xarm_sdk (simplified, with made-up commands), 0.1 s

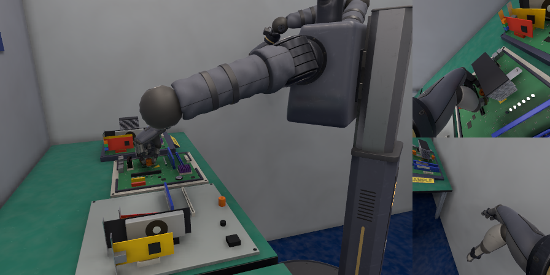R 460 -353 293, 0 0 -100, 100 0 0, 96, tips 15 -12 123, 21 106 124, 4 106 125, -13 107 122, -28 104 102. L 519 312 40, 0 0 -100, -68 -73 0, 8, tips 16 -32 124, 16 -63 126, 6 -45 70, -10 -41 63, -22 -41 56. Base. Camera -202 921 388, 59 -76 -29, -80 -60 -3
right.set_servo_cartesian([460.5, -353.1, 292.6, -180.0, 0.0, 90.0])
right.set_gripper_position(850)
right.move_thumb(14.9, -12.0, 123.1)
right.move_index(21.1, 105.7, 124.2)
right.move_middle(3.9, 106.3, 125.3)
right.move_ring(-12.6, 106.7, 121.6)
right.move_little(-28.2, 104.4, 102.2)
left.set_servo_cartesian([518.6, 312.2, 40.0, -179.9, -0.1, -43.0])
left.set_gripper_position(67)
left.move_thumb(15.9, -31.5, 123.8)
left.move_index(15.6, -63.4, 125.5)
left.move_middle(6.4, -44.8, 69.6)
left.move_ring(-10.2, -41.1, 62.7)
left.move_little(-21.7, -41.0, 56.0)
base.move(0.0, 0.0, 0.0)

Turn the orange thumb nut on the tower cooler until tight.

right.set_servo_cartesian([460.4, -352.9, 292.7, -180.0, 0.0, 90.0])
left.set_servo_cartesian([518.9, 312.7, 39.9, -179.9, -0.2, -42.9])
left.set_gripper_position(0)
left.move_thumb(16.8, -51.2, 118.4)
left.move_index(18.3, -43.5, 120.1)
left.move_middle(6.3, -44.8, 69.6)
left.move_ring(-10.2, -41.1, 62.4)
left.move_little(-21.0, -41.0, 55.1)
base.move(0.1, 0.0, 0.0)
